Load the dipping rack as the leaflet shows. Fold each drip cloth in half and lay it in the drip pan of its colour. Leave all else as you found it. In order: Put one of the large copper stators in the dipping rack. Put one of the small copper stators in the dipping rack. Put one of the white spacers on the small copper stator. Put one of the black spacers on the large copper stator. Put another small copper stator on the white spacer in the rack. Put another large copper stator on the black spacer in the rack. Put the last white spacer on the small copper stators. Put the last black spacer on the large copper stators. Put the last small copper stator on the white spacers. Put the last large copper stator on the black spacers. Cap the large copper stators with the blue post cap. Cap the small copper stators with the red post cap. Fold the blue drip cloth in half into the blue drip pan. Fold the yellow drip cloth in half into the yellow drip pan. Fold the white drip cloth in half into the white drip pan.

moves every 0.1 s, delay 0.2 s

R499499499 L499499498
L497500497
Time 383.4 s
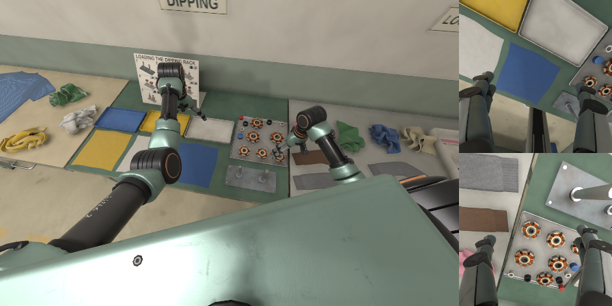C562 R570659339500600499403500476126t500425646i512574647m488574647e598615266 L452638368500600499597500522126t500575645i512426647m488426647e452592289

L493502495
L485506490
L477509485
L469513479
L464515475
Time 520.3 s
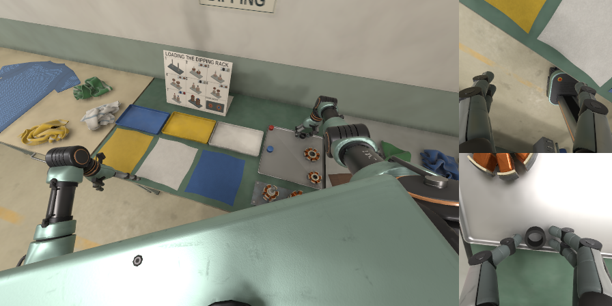C562 R608684380500600499400500510039t500471645i512527646m488528646e584594310 L380660302500600499597500522126t500575645i512426647m488426647e393613224

Rt500505500i500496500m500496500
Rt500505500i500496500m500496500
Rt500505500i500496500m500496500
Rt500499500i500496500m500499500
Rt500503499i500498500m500498500
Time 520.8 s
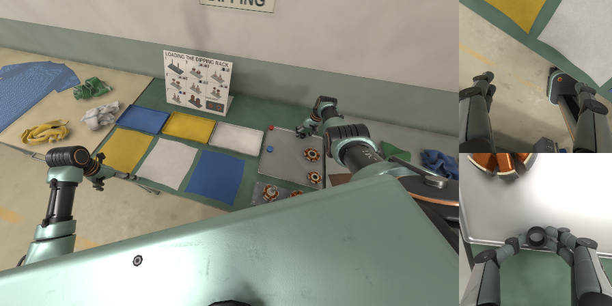C562 R608684380500600499400500510028t500477646i512523646m488523646e584594310 L380660302500600499597500522126t500575645i512426647m488426647e393613224

Rt500508497i500496498m500495498
Rt500512496i500494498m500492498
hold
R500498498i500493498m500492498
R500495498e500497500 L500495499e501497501
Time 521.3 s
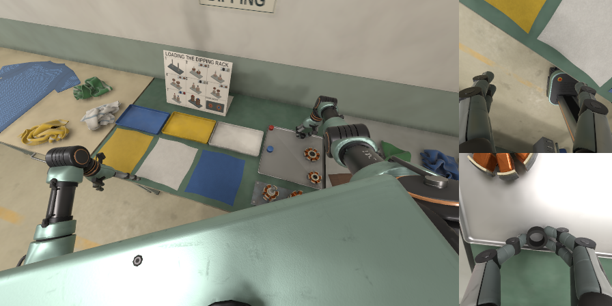C562 R608684380500600499400500510025t500479645i512522646m488522646e584594310 L380660302500600499597500522126t500575645i512426647m488426647e393613224

R500488498i500492498e500489500 L500488499e501490501
R500480499e500482500 L500481499e501482501
R500474498e502482497 L500476498e500479502
R500473498e502483496 L500474498e499478502
R500476498e501482498 L500476499e499479502
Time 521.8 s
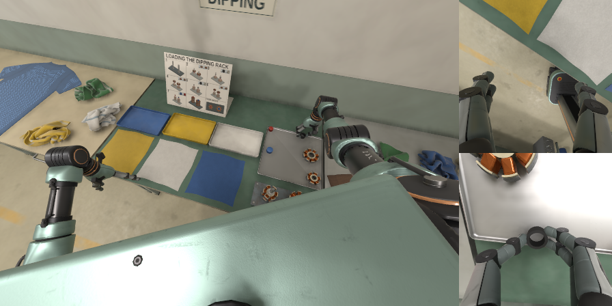C562 R608683380500600499400500510025t500479645i512521646m488522646e585594309 L380660302500600499597500522126t500575645i512426647m488426647e392612224

R500479498e499479501 L500479499e501481502
R500480498e499478502 L500480499e502481502
R499479499e499478502 L500480499e502481502
R499479499e499479501 L500480499e502481502
R499478498e499479501 L500480499e501481502
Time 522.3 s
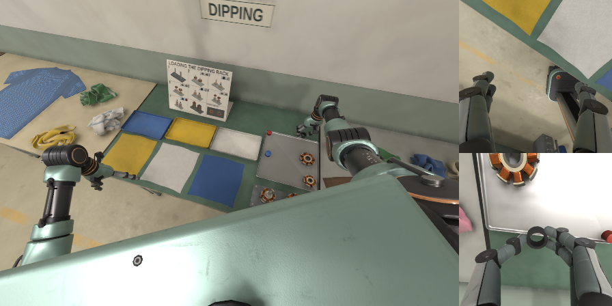C562 R609682380500600499401500510025t500479645i512521646m488522646e586595308 L380658302500600499597500522126t500575645i512426647m488426647e392612224

R500478498e500479501 L500479499e501480501
R500479498e499478502 L500479499e501480501
R500481498e498476503 L500481498e502481501
R500486498e495473508 L500487498e504483501
R500492499e496482507 L500493499
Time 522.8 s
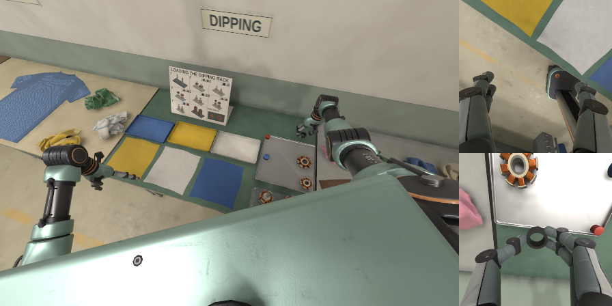C562 R608682380500600499401500510025t500479645i512521646m488522646e585595308 L380659302500600499597500522126t500575645i512426647m488426647e392612224

Re498494503
hold
hold
hold
R499498495
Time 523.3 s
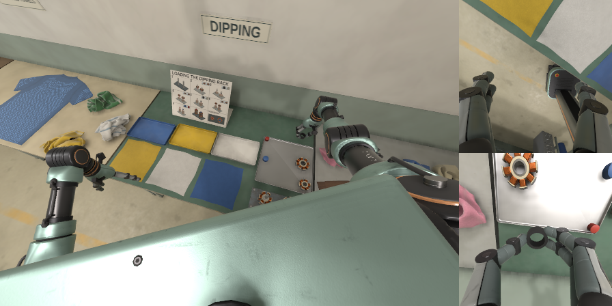C562 R608684380500600499400500510025t500479645i512521646m488522646e585594310 L380660302500600499597500522126t500575645i512426647m488426647e393613224

R497497490501499500500
R495497482
R492495475500498500500
R489494468500498501500
R487493462500497501500
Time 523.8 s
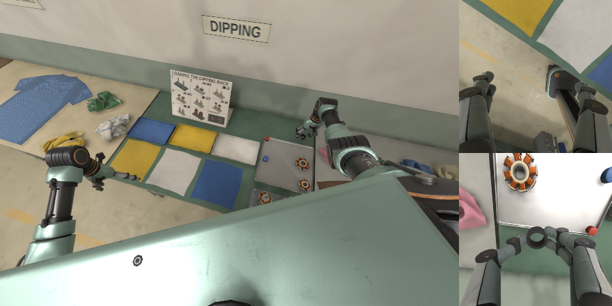C562 R607683375500600500400500509025t500479645i512521646m488522646e590604298 L380660302500600499597500522126t500575645i512426647m488426647e393613224

R486493457500497500500
R485492455500497500500
R485493454500497501500
R485494454500497501500
R485494454499497501500
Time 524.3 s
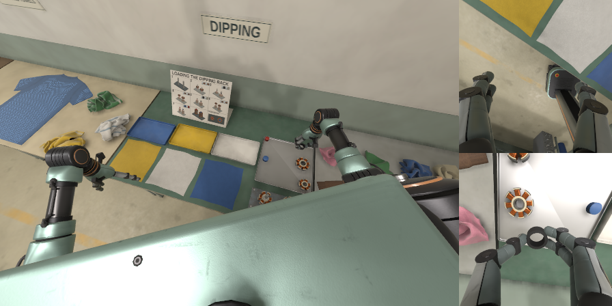C562 R600680355501600500400501504025t500479645i512521646m488522646e603609274 L380660302500600499597500522126t500575645i512426647m488426647e393613224

R485494455499497501500
R485493456500497501500
R484493455500497500500
R484493452500496500500
R485494452500496501500
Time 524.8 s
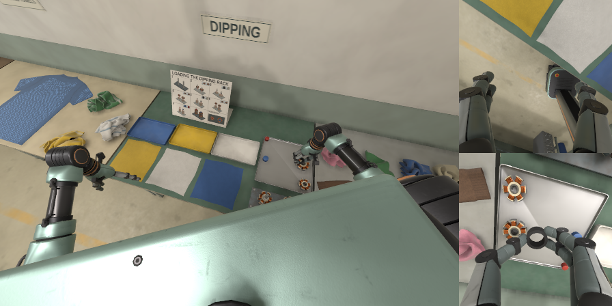C561 R592677332500600500400500498025t500479645i512521646m488522646e616601256 L380660302500600499597500522126t500575645i512426647m488426647e393613224

R486495452499497501500
R486497453499497501500
R486498455500497500500
R486498454500497500500i500493498m500491497
R485498453500497500500
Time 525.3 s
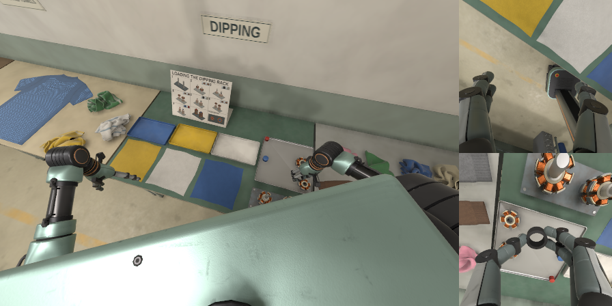C561 R584675308500600500400500492025t500479645i512521646m488521646e627586247 L380660302500600499597500522126t500575645i512426647m488426647e393613225

R486500455499497501500
R488503464
R491507474
R495509485
R498509494
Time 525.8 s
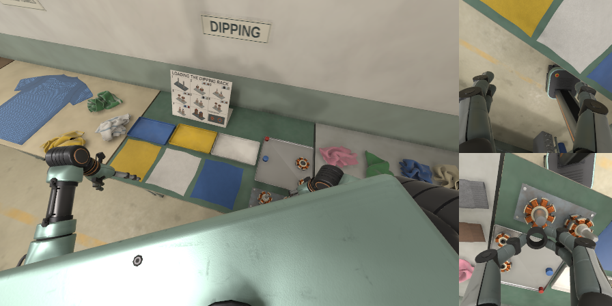C561 R577676287500600499401499488025t500479645i512521646m488521646e626583235 L380660302500600499597500522126t500575645i512426647m488426647e393613225

R500506499
R500502500
hold
hold
hold
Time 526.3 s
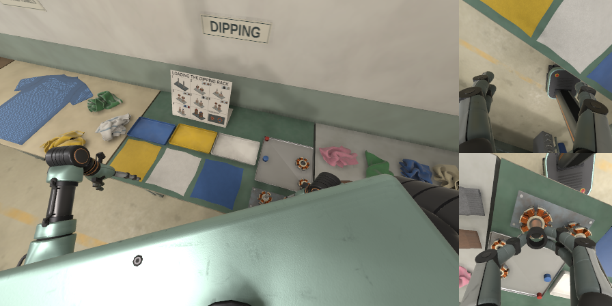C561 R576679285500600499401499488025t500479645i512521646m488521646e623587230 L380660302500600499597500522126t500575645i512426647m488426647e393613225

hold
R500500498
R501502498
R501503498
R500503499
R500503499
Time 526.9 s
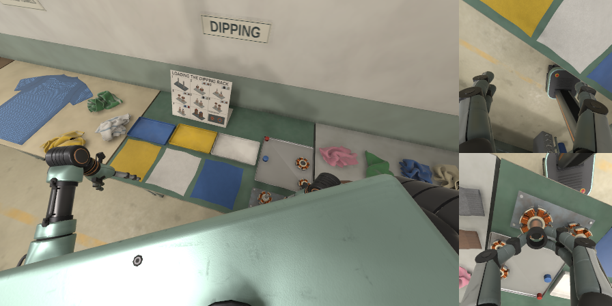C561 R576680285499600499401499488025t500479645i512521646m488521646e622588229 L380660302500600499597500522126t500575645i512426647m488426647e393613225

R500503499
R500503499
R500504500
R500504500
R500504499
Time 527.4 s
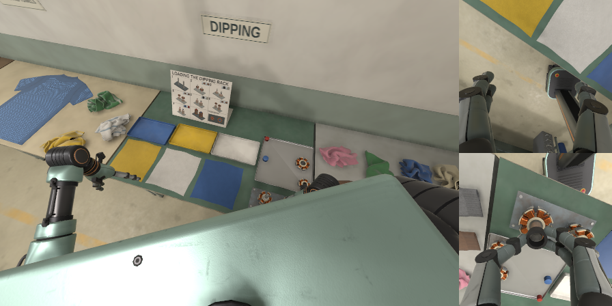C561 R576682285499600499401499488025t500479645i512521646m488521646e620591227 L380660302500600499597500522126t500575645i512426647m488426647e393613225

R500505499
R500506499
R500505499
R500505499
R500506498
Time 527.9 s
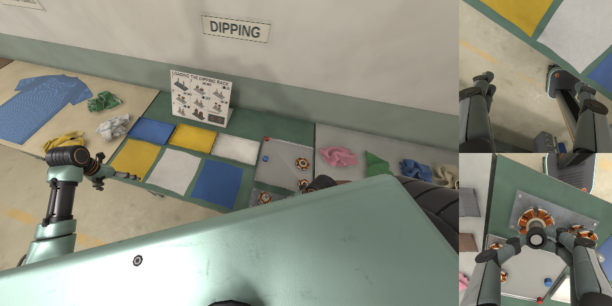C561 R576685285499600499401499488025t500479645i512521646m488521646e616594224 L380660302500600499597500522126t500575645i512426647m488426647e393613225

R500505498
R500505498
R500505498
R500506498
R501506498
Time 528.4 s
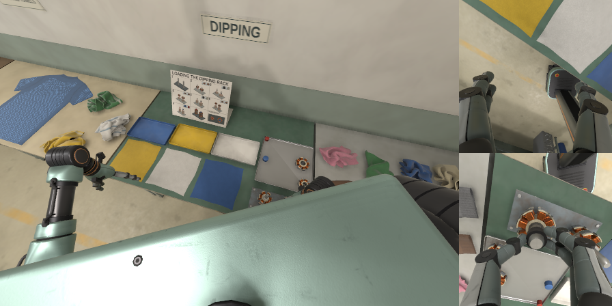C561 R576688285499600499401499488025t500479645i512521646m488521646e613597222 L380660302500600499597500522126t500575645i512426647m488426647e393613225

R500506498
R500505498
R500505498
R500505498
R500506498
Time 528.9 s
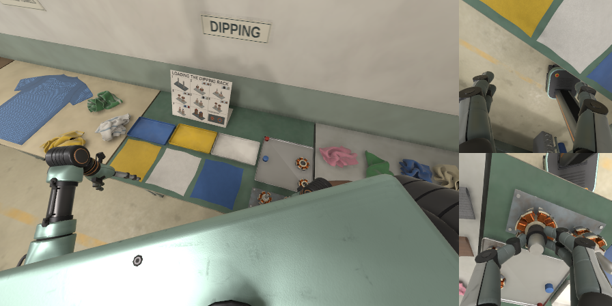C561 R576691285499600499401499488025t500479645i512521646m488521646e611599221 L380660302500600499597500522126t500575645i512426647m488426647e393613225

R500506498
R500505498
R500505498
R500505498
R500499499
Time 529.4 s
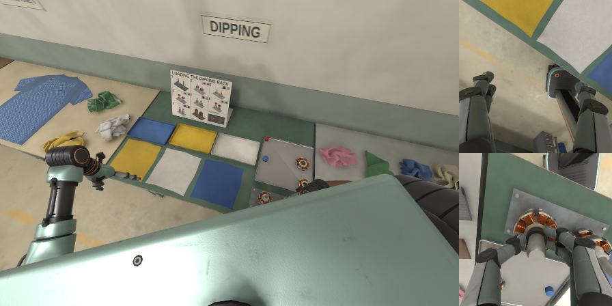C561 R576694285499600499401499488025t500479645i512521646m488521646e608601220 L380660302500600499597500522126t500575645i512426647m488426647e393613225

hold
hold
hold
hold
hold
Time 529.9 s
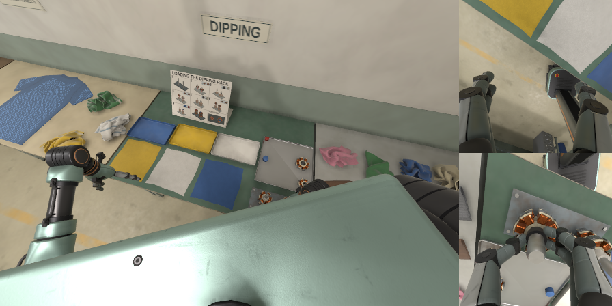C561 R576694285499600499401499488025t500479645i512520646m488521646e608601220 L380660302500600499597500522126t500575645i512426647m488426647e393613225

Rt500509497m500493498
R500500499t500504499i500497499m500497499
R500500499501500499500t500499500i500501500m500501500
Rt500498500i500502500m500502500
R500500499500500500500t500497500i500503500m500503500
Rt500497500i500504500m500504500
Rt500491500i500509500m500509500
Rt500487500i500510500m500510500
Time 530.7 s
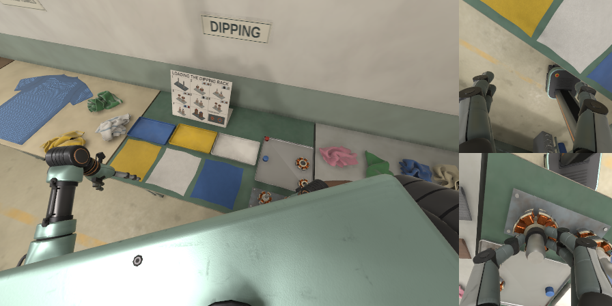C561 R576694285500600499401500488031t500476645i512523646m488524646e607602220 L380660302500600499597500522126t500575645i512426647m488426647e393613225

Rt500486500
R501500499i500505501m500507501
R501500500t500499501
Rm500504501
Rt500504500
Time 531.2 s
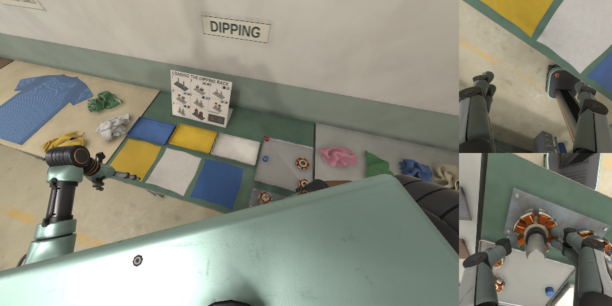C561 R576694285500600499401500488055t500461645i512533646m488533646e608602220 L380660302500600499597500522126t500575645i512426647m488426647e393613225

Ri500502500
hold
R501499499
R501495499
R501487499
R501477500m500499500
R502470501t500499500
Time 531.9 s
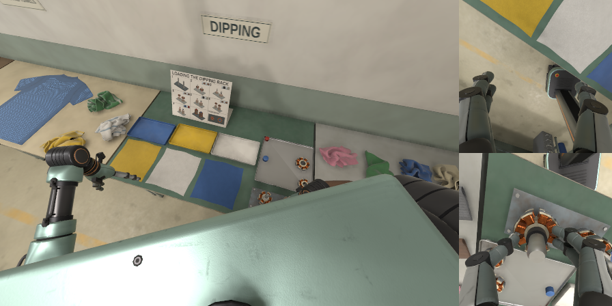C561 R576692285500600499401500488053t500465645i512534646m488536647e610600221 L380660302500600499597500522126t500575645i512426647m488426647e393613225

R504467502m500498500
R505467504t500498500i500501500m500499500
R510475510500498500500t500497500i500503500m500502500
R517486518500495500500
R524494524500493500500t500496500i500504500m500504500
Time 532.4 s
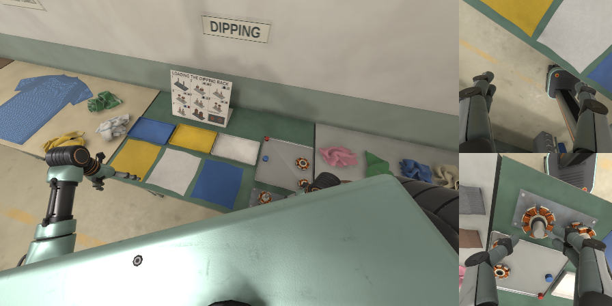C561 R578677287500600500401500488054t500464645i512535646m488535647e628580238 L380660302500600499597500522126t500575645i512426647m488426647e393613225

R529500528500493500500t500496500i500504500m500504500
R533504531500492500500t500496500i500504500m500504500
R531508531500492500500t500495500i500505500m500505500
R529512528500492500500
R526518523500493500500t500494500i500506500m500506500
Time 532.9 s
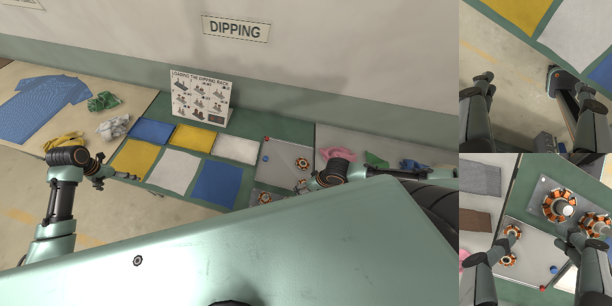C562 R592676300501600499403501475064t500459645i512540646m488540647e634562262 L380660302500600499597500522126t500575645i512426647m488426647e393613224

R523524519501493500500
R519530518501492500500t500496500i500504500m500504500
R517537517500491500500m500503500
R514541514500492499500
R507538508501494499500i500501500
